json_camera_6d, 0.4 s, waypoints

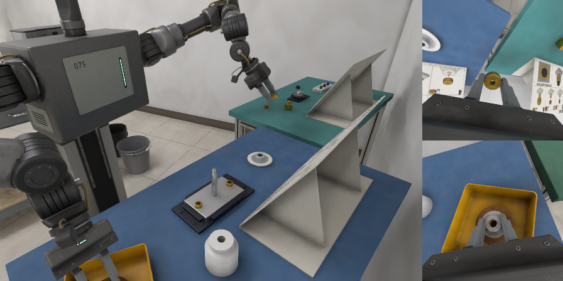R -194 283 469, 46 89 1, -71 37 -60, 33. L 231 -170 963, 61 75 27, 51 -63 59, 35. Base. Camera 510, -3 -86 -50
{"right": {"position": [-0.194, 0.283, 0.469], "rotation": [0.541, -0.268, -0.797, -0.707, 0.369, -0.604], "gripper": 0.033}, "left": {"position": [0.231, -0.170, 0.963], "rotation": [-0.609, 0.229, 0.760, 0.506, -0.626, 0.594], "gripper": 0.035}, "base": [0.000, 0.000, 0.000]}

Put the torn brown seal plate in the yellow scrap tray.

{"right": {"position": [-0.195, 0.286, 0.471], "rotation": [0.541, -0.269, -0.797, -0.705, 0.371, -0.604], "gripper": 0.023}, "left": {"position": [0.231, -0.170, 0.963], "rotation": [-0.608, 0.229, 0.760, 0.506, -0.626, 0.593], "gripper": 0.000}, "base": [0.000, 0.000, 0.000]}
